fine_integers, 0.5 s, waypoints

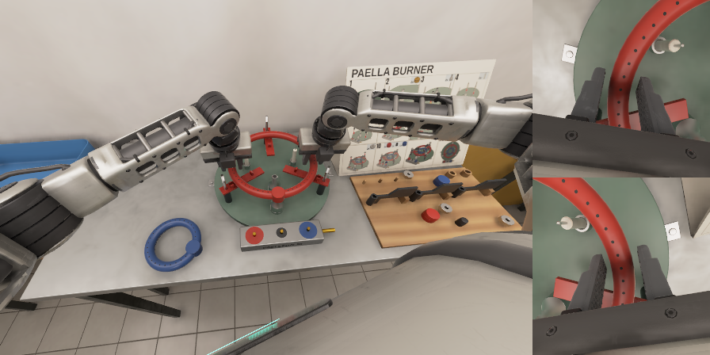R 423 -296 929, 27 -8 -96, -33 -94 -1, 34. L 486 -78 931, 27 -7 -96, -23 -97 0, 34. Base. Head -22 52. Camera 110 -28 1341, 58 -23 -78, -37 -93 0
42316,-29634,92942,30280,-5181,4364,3447,48620,-7752,93134,30560,-3528,4365,3445,0,0,0,-3829,8990

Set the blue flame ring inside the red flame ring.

40751,-31042,97477,29676,-7556,3905,2447,48472,-5094,97603,30697,-3829,4032,5145,-2,-1,1,-3829,8990
